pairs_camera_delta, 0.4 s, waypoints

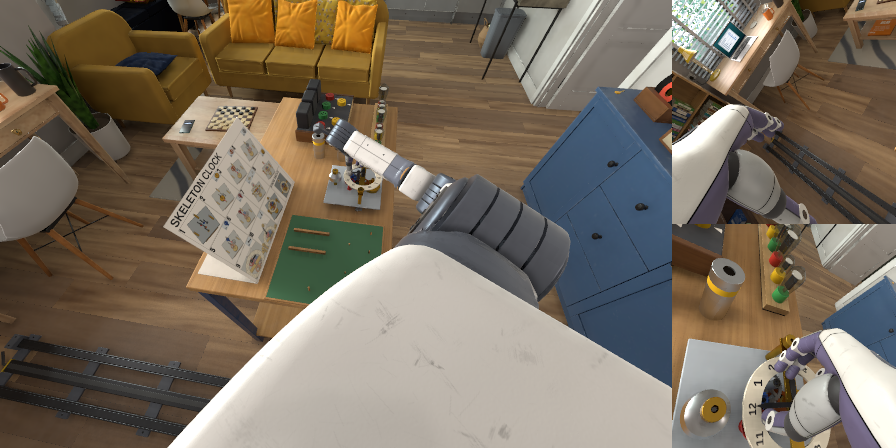R 68 -197 909, 0 57 82, 60 -65 46, 43, tips 15 18 125, 24 75 126, 6 76 125, -10 41 66, -21 39 59. L -477 48 265, 0 57 82, 78 51 -36, 96, tips 15 12 123, 21 -106 124, 4 -106 125, -13 -107 122, -28 -104 102. Base. Head -52 55. Camera 737, 0 -57 -82

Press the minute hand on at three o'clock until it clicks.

R: position x=+5 y=+5 z=-28 rotation rx=+0.1 ry=+0.0 rz=+0.0 grip=+1 thumb thumb_x=+0 thumb_y=+0 thumb_z=+0 index index_x=+0 index_y=+0 index_z=+0 middle middle_x=+0 middle_y=+0 middle_z=+0 ring ring_x=+0 ring_y=+0 ring_z=+0 little little_x=+0 little_y=+0 little_z=+0 | L: position x=-1 y=+0 z=-1 | base forward=+0 left=+0 turn_left=+0.0
